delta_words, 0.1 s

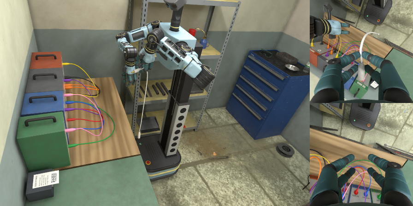R -79 787 1265, 0 100 0, 61 0 -79, 30, tips 19 -23 131, 19 23 131, -19 23 131, -19 -23 131. L -2 565 1067, -23 94 26, 65 34 -68, 0, tips 19 7 130, 19 -9 129, -19 -14 131, -19 14 131. Base. Camera 1916, 8 60 80, 99 -13 0

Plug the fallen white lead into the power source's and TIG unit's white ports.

R right 1 open 1t500500500i500500500m500501500r500500500 L right 1 up 1t500475483i500535474m500540471r500459471 B508499500
